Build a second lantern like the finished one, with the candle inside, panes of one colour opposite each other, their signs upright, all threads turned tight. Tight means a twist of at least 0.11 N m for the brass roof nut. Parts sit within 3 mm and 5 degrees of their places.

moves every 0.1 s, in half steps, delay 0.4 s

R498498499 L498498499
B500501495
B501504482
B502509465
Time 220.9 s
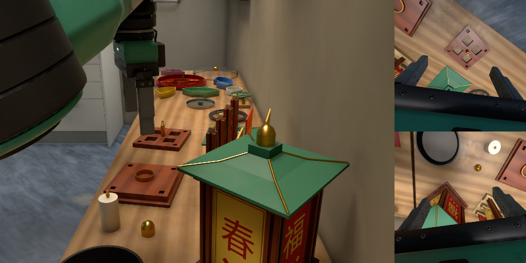C521 R483550387500600500464500593110e475507295 L465545517499600500464500593110e385502564

B503513449
B504515438
B504516432
B504516432
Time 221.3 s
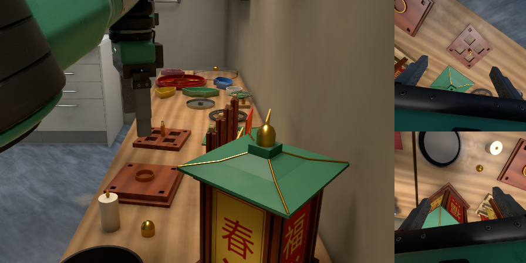C521 R481550382500600500469500595110e469507291 L470545513499600500469500595110e392502564

B504515436
B504512447
B502509461
B501505479
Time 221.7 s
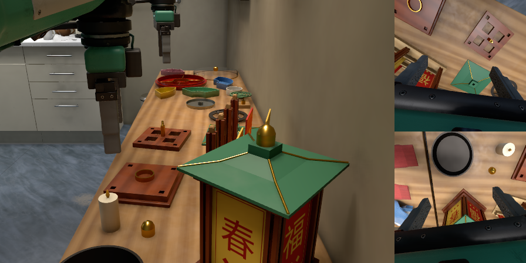C521 R474550367500600500487500599110e445507279 L487545498499600500487500599110e420502562

hold
hold
hold
R498502502500500500460 L502500500500502500460
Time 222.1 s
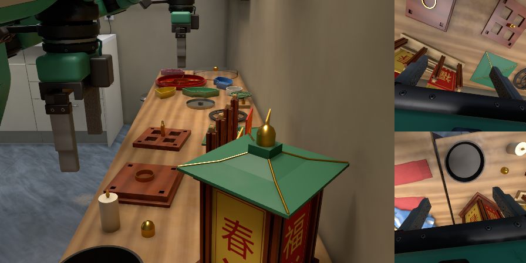C521 R468550357500600500499500600110e429507274 L497545486499600500499500600110e438502557

R495518517500502500460 L525506507500506500460
R494536535500504500464 L554516514500512498460
R492554557500504500500 L584528521500520498469
R489564571500506500500 L599536526500524498500
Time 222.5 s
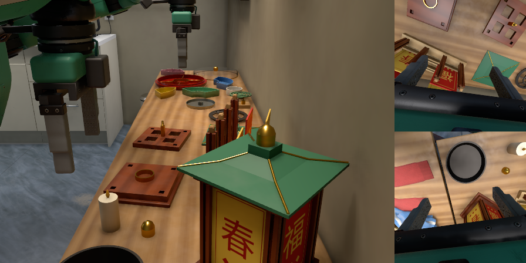C521 R468551357500600500499500600102e429507274 L497545486499600500499500600098e438502557

R486566579500506498500 L603542527500524500500e541516463
R485564581500508498500 L599544526500524498500
R483558584502508500500e571510568 L583548523500520498500
R482554588502508500500 L566552518500516498500
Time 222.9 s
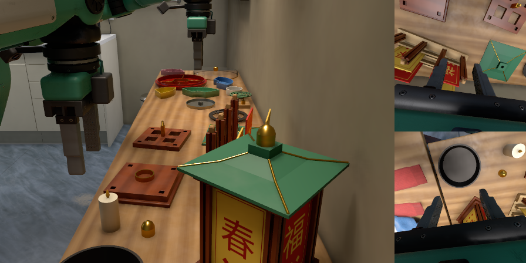C521 R467561368499600500502500600066e438509280 L512550490500600500512500599045e444505553

R484550589500508500500 L537546511
R483550591500508500500 L513534504500504498500
R483548591502508498500 L500516502
R484550587502508498500
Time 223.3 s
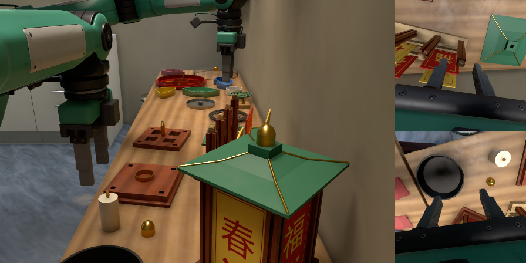C521 R464574386500600500507500600066e453512293 L530561494499600500526500597045e452509545

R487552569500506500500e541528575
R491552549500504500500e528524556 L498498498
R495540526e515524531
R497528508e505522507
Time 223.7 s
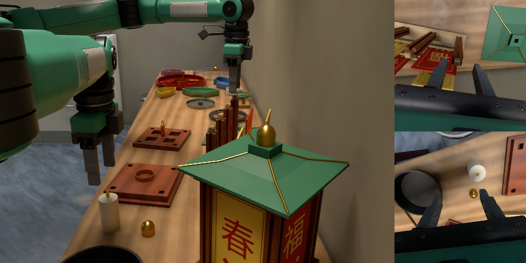C521 R461585404500600500513500599066e466517312 L532566495500600500528500596045e453512545

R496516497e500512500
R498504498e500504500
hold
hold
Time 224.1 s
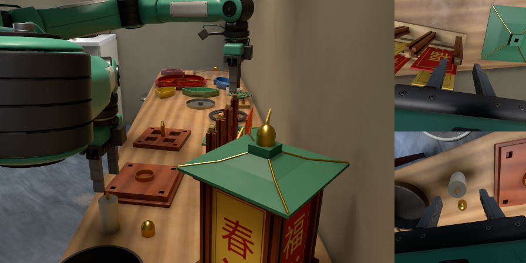C521 R459594411500600499515501599066e470522320 L532566495500600500528500596045e453512545

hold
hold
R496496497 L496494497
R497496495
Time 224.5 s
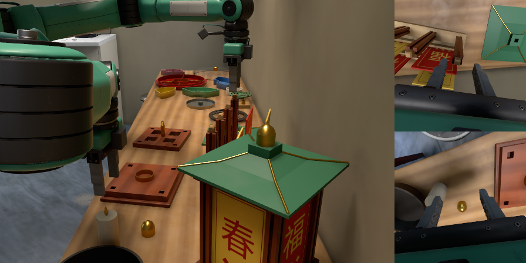C521 R459594411500600500515500599066e470522321 L532566495500600500528500596045e453511545

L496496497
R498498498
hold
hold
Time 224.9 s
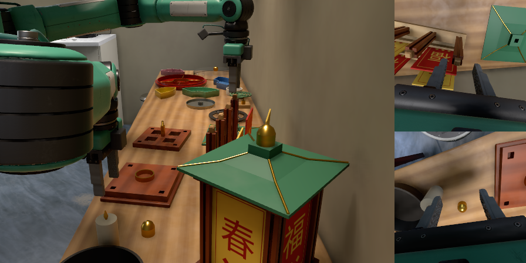C521 R459594411500600500515500599066e470522320 L532565495500600500528500596045e453511545

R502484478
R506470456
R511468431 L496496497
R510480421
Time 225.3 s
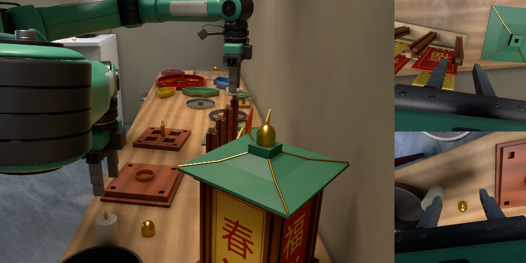C521 R459594411500600500515500599066e470522320 L532565495500600500528500596045e453511545

R511500427
R508518447
R505526470
R502524490500500500500
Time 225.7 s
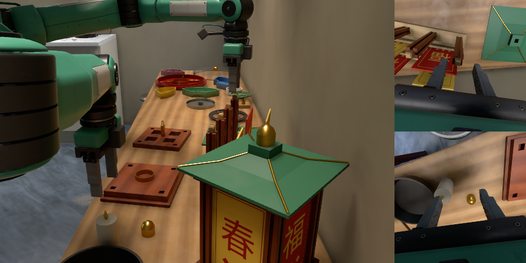C521 R461589401500600500515500599066e466519311 L532565495500600500528500596045e453511545

R498514498 L498498500
hold
hold
hold
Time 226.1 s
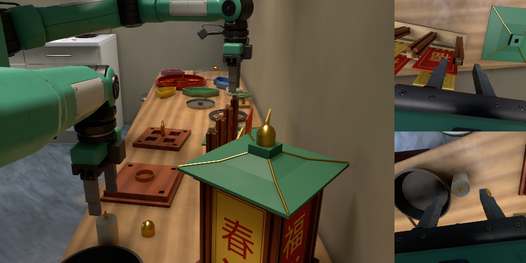C521 R463593391500600500515500599066e459522300 L532565495500600500528500596045e453511545

R500524502e505510505
R500552502e505526507
R498570500e505536507
R498570500
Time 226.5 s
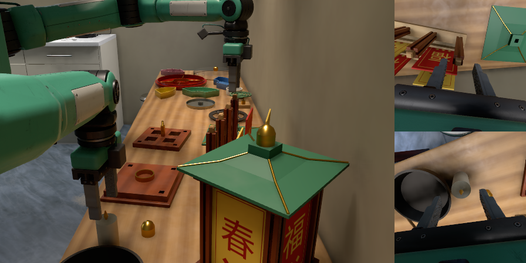C521 R463594391500600500515500599066e459522300 L532565495500600500528500596045e453511545

R498556500
R498534500500502500469
R496516499
R497516504
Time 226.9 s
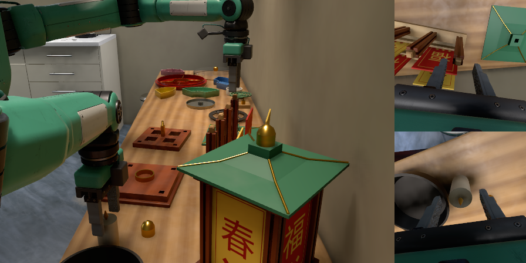C521 R463607391500600500515500599066e460528301 L532566495500600500528500596045e453511545

hold
hold
R497516504504498499495
hold
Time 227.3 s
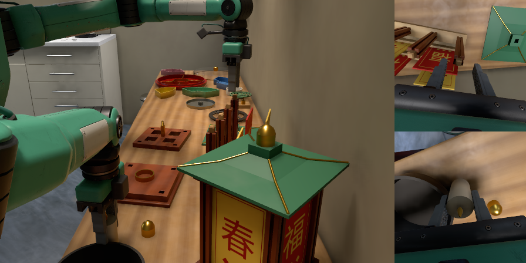C521 R463610391500600498516501599039e460530302 L532565494500600500528500596045e453511545

hold
R497486504504500501500
R497452504
R499410504
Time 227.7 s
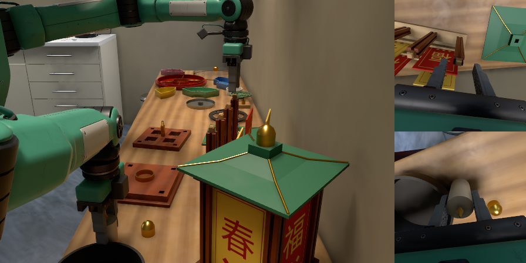C521 R463610391500600498515502599039e460530302 L532565494500600500528500596045e453511545

R497390508
R498402532e517442528
R505432560
R512474590
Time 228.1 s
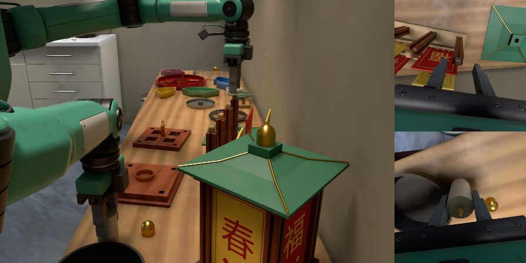C521 R463601392500600500515500599039e459526301 L532566495500600500528500596045e453511545

R515506606
R514520612
R514518614
R514512614502502498500e532510614
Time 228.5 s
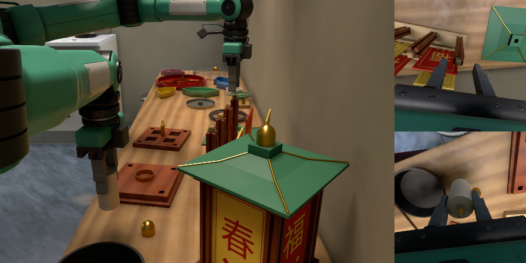C521 R464587400500600500516500599039e463517306 L532565495500600500528500596045e453511545

R513506616
R516498615
R514496610
R512506592
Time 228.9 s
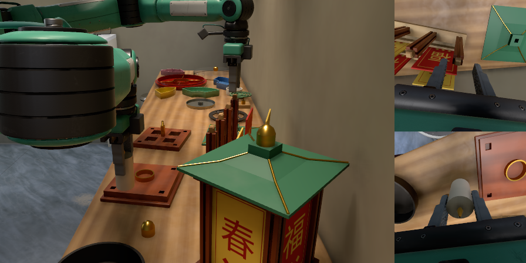C521 R468591427500600500516500599039e475520335 L532565495500600500528500596045e453511545

R510516569
R506526536
R502528513500502500500
R498518500
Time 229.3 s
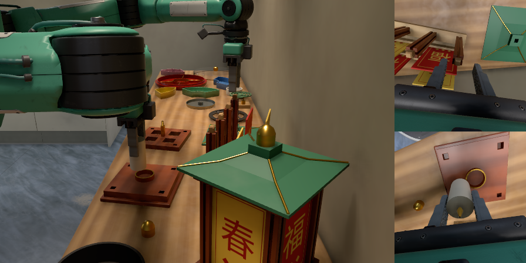C521 R471591450500600500516500599039e477522357 L532565495500600500528500596045e453512545

hold
hold
hold
R501508496
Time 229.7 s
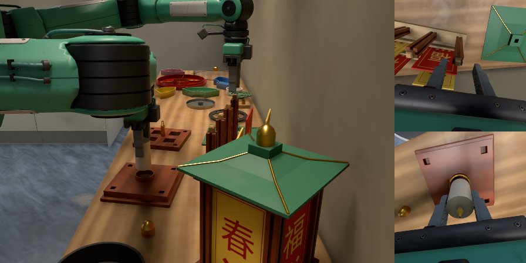C521 R472596455500600500517500599039e477525363 L532565495500600500528500596045e453512545

R503518496
R501522496
R498520498
R498518498
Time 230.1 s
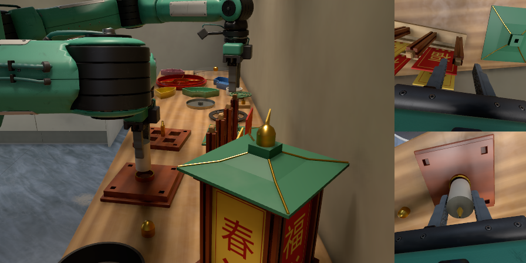C521 R472597455500600500517500599039e477525363 L532565495500600500528500596045e453512545

R498516498
hold
hold
R498500500
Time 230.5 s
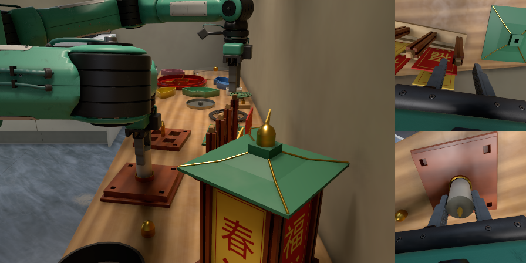C521 R472602454500600500517500599039e477528363 L532565495500600500528500596045e453512545

hold
R498500500500500500517
hold
hold
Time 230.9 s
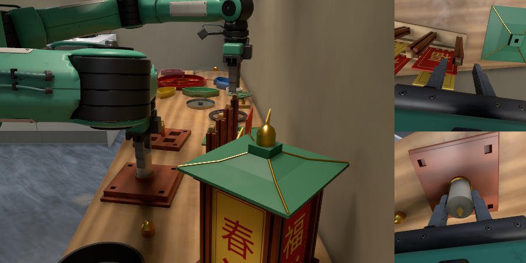C521 R472603454500600500517500599039e477529363 L532565495500600500528500596045e453512545

hold
R496492497 L498500498
R496468497 L501520492
R499436496502500500489 L504544489
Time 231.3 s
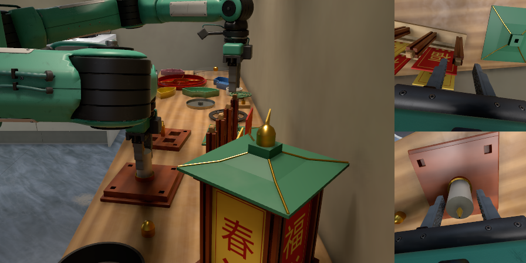C521 R472603454500600499517501599056e477529363 L532565495500600500528500596045e453512545

R501408492 L502562490
R505398485 L501566496
R513418464500502500500 L496550497
R523446439500504500500 L498530500500500498468
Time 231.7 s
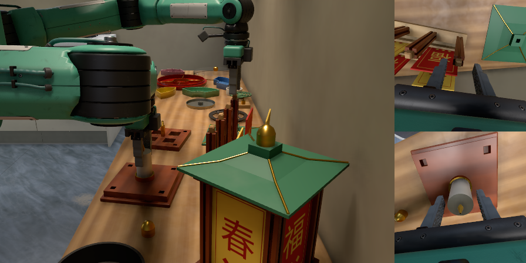C521 R472597454500600500517500599056e477526362 L533570494500600500528500596045e454514544

R534474413500508500500 L498514498
R541488398500510500500
R544494394498510500500 L498502498
R545494398498508500500
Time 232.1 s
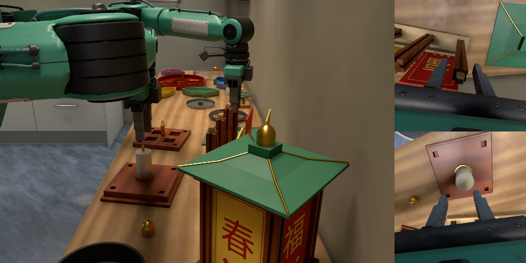C521 R475581448500600500519500598045e477517354 L533581494500600500528500596033e454519544

R536500415500508500500 L498502500500500500491
R526510436500506500500
R513520464
R504524487e498510489
